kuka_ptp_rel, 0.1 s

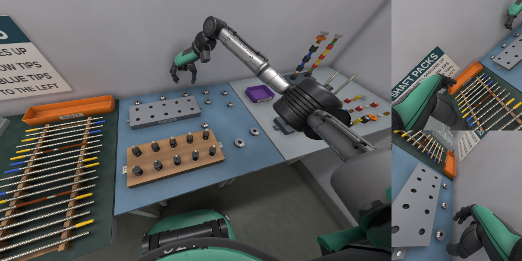R joints 82 22 -55 61 79 -71 -46, 675 -73 87, 14 -5 -99, 31 95 0, 54, tips 14 12 125, 24 81 126, 6 81 126, -10 40 66, -21 39 60. L joints 18 66 36 127 75 -104 22, 408 386 247, 0 0 -100, -100 0 0, 96, tips 15 12 123, 21 -106 124, 4 -106 125, -13 -107 122, -28 -104 102. Torso joints 186. Camera 165 -15 421, 57 -14 -81, -18 -98 4

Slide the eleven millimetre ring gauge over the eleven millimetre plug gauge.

R: PTP_REL {A1 -1.16, A2 -0.32, A3 -0.09, A4 -0.66, A5 -0.35, A6 1.16, A7 -0.86}
L: PTP_REL {A1 -0.03, A2 -0.04, A3 0.03, A4 -0.03, A5 -0.02, A6 0.00, A7 -0.06}
